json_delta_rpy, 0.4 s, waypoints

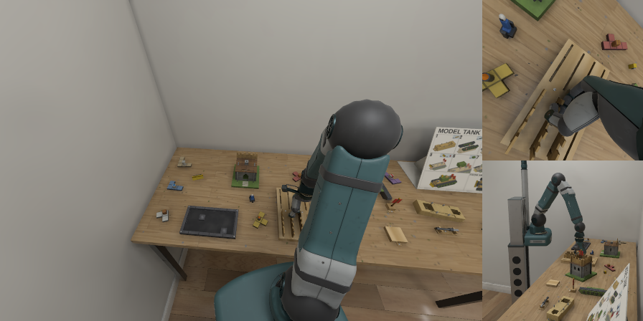R 337 -152 827, -52 29 -80, 70 -39 -60, 0, tips 35 36 106, 20 34 105, 6 43 73. Base. Camera 19 154 1552, 68 -17 -71, -24 -97 0

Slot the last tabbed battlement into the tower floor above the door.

{"arm": {"position": {"x": -0.8, "y": 0.3, "z": 22.4}, "rotation": {"roll": 0.1, "pitch": 0.4, "yaw": 0.2}, "thumb": {"thumb_x": -2.9, "thumb_y": 1.0, "thumb_z": -0.3}, "index": {"index_x": 0.0, "index_y": 1.0, "index_z": 1.0}, "middle": {"middle_x": -0.2, "middle_y": 0.7, "middle_z": 0.7}}}
